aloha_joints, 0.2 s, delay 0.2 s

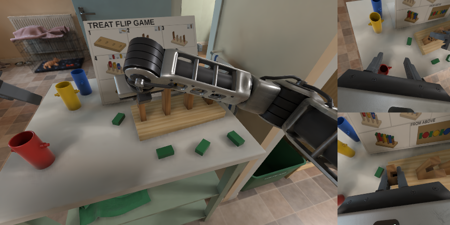R joints 76 11 -72 102 -138 91 64, 504 51 112, 62 18 -76, 28 -96 0, 18. L joints 80 81 -52 131 -91 82 32, 401 276 195, 55 -18 -82, -32 -95 0, 58. Torso joints 346. Base. Camera 124 -7 376, 74 -6 -67, -9 -100 0
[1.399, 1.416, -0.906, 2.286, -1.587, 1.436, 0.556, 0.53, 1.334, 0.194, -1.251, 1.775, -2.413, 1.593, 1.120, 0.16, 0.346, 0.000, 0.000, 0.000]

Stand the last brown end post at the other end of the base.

[1.399, 1.416, -0.906, 2.286, -1.587, 1.436, 0.556, 0.53, 1.325, 0.197, -1.259, 1.775, -2.423, 1.585, 1.123, 0.31, 0.346, 0.000, 0.000, 0.000]
